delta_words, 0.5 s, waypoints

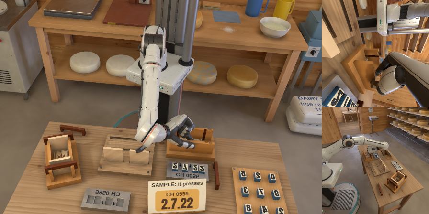R 190 985 896, 76 65 -2, 6 -4 100, 0, tips 21 51 176, 23 80 178, 9 64 89, -14 61 79, -31 60 72. Base. Camera 1074, 4 66 75, 100 -6 0

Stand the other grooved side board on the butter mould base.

R up 25 tipaway 0 open 14t500488500i498512499m500499506r500499504l501498505 B500500500
